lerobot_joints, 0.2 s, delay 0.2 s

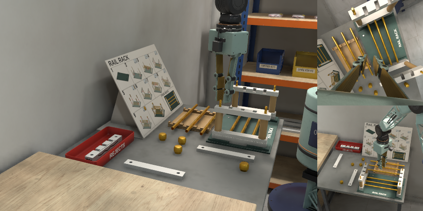R joints 23 24 119 1 37 -13, 608 -238 930, 1 1 -100, 18 98 1, 26. Torso joints 14. Base. Camera 1700 452 1316, -69 -65 -32, -69 72 3
{"j1.pos": 22.8, "j2.pos": 24.1, "j3.pos": 119.0, "j4.pos": 1.2, "j5.pos": 36.8, "j6.pos": -13.1, "grip.pos": 15, "t1.pos": 14.2, "forward.pos": 0.0, "left.pos": 0.0, "turn_left.pos": 0.0}

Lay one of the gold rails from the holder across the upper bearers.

{"j1.pos": 27.9, "j2.pos": 28.0, "j3.pos": 122.1, "j4.pos": -0.7, "j5.pos": 30.0, "j6.pos": -44.8, "grip.pos": 15, "t1.pos": 14.2, "forward.pos": 0.0, "left.pos": 0.2, "turn_left.pos": 0.0}
